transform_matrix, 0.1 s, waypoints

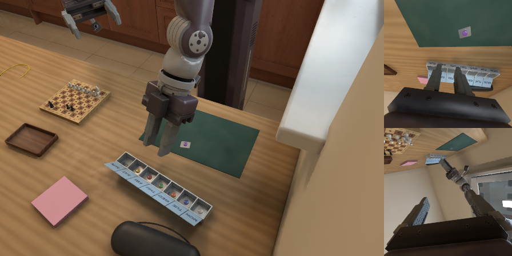R 408 -54 169, 39 92 -7, -91 39 9, 94. L 545 246 55, 47 -3 -88, 6 100 0, 32. Camera 794 519 500, -54 -40 -74, -59 81 0
right matrix: -0.108 -0.915 0.389 0.408 -0.030 0.394 0.919 -0.054 -0.994 0.087 -0.070 0.169; gripper: 0.094
left matrix: -0.880 0.063 0.470 0.545 0.054 0.998 -0.033 0.246 -0.471 -0.004 -0.882 0.055; gripper: 0.032

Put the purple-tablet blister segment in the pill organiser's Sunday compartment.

right matrix: -0.107 -0.914 0.390 0.408 -0.031 0.395 0.918 -0.054 -0.994 0.086 -0.071 0.169
left matrix: -0.889 0.013 0.457 0.517 0.011 1.000 -0.008 0.254 -0.457 -0.003 -0.889 0.054
